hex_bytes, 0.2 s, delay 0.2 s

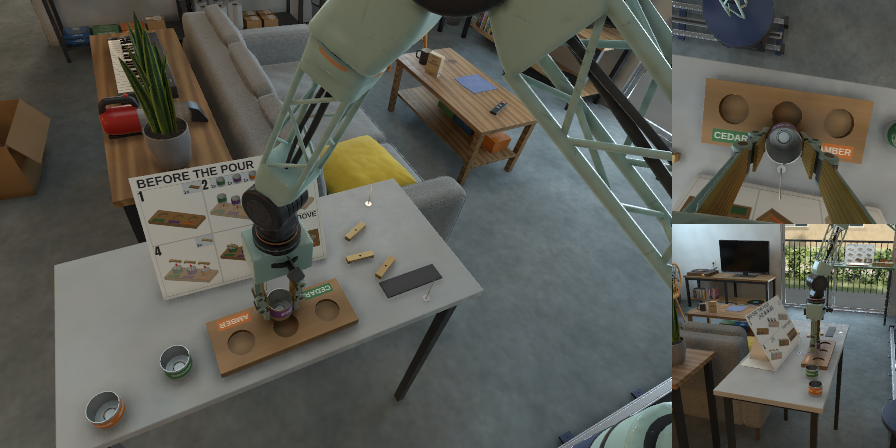R -63 819 493, 0 100 0, -90 0 -43, 56. Base. Camera 872, 6 73 68, 100 -8 0

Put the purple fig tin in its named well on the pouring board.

80080080080080080096C800800800
